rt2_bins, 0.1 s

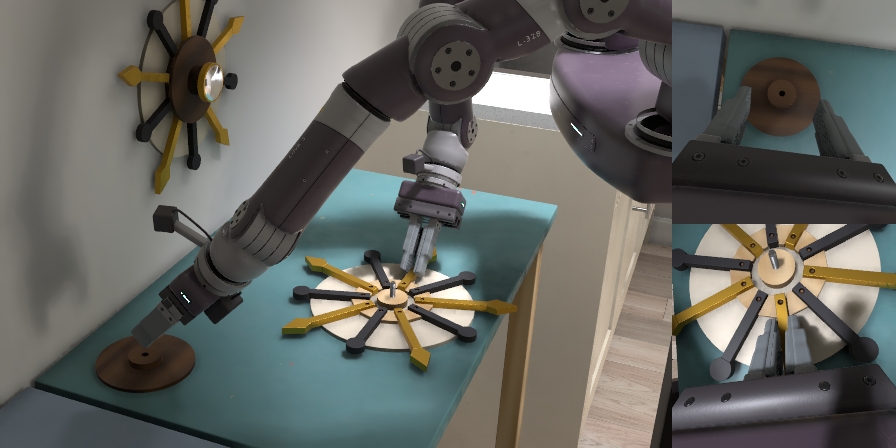R 338 -45 846, 28 59 -76, 90 -43 0, 11. L 672 190 900, 59 -34 -73, -49 -87 1, 70. Base. Camera 482 1223 1550, -2 -89 -45, -100 2 1

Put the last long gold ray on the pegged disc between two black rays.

0 128 128 128 128 128 128 185 128 128 128 128 128 128 66 128 128 128
